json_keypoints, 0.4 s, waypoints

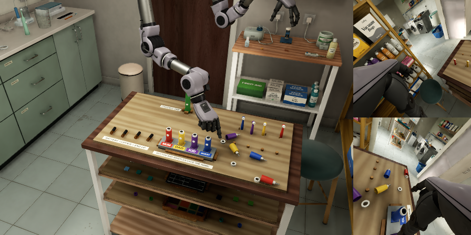R 547 -353 149, 0 1 -100, 98 -19 0, 69, tips 15 -11 123, 26 104 125, 5 44 80, -11 40 66, -27 38 59. L 520 278 461, 0 0 -100, -100 0 0, 96, tips 15 12 123, 26 -105 124, 5 -106 125, -16 -106 122, -40 -102 103. Base. Camera 1124 -1227 953, -54 62 -58, 75 66 0
{"right": {"points": [546.8, -353.8, 269.4, 503.5, -344.2, 149.3, 591.2, -361.5, 149.5], "thumb": [14.8, -10.9, 123.4], "index": [25.7, 103.7, 125.1], "middle": [5.0, 43.5, 79.8], "ring": [-11.3, 40.2, 65.6], "little": [-27.1, 38.0, 59.2]}, "left": {"points": [520.1, 278.4, 580.9, 462.1, 278.4, 460.9, 578.1, 278.5, 460.9], "thumb": [15.0, 12.0, 123.1], "index": [25.9, -105.4, 124.4], "middle": [5.0, -106.2, 125.3], "ring": [-16.1, -106.3, 121.7], "little": [-39.7, -102.0, 103.2]}, "base": [0.0, 0.0, 0.000]}

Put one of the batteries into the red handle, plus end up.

{"right": {"points": [537.2, -359.4, 268.4, 494.6, -349.7, 148.6, 579.3, -365.7, 148.2], "thumb": [14.8, -7.8, 124.1], "index": [24.8, 99.8, 125.7], "middle": [5.0, 43.0, 75.3], "ring": [-11.6, 40.8, 65.3], "little": [-27.5, 38.1, 58.7]}, "base": [0.1, 0.0, 0.000]}
